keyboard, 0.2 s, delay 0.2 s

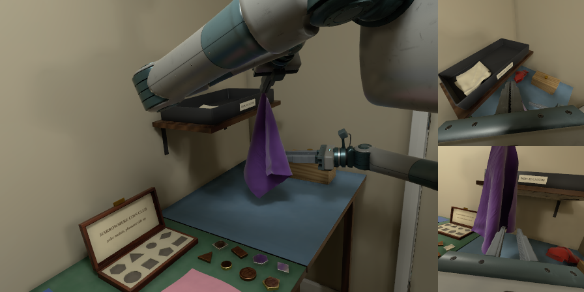R 204 386 1064, -93 5 37, 37 0 93, 32. L 137 137 1035, -13 57 81, 99 1 16, 2. Base. Camera 589, -2 30 95, 100 8 0

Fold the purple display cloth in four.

R> a10 f1 w4 L> x2
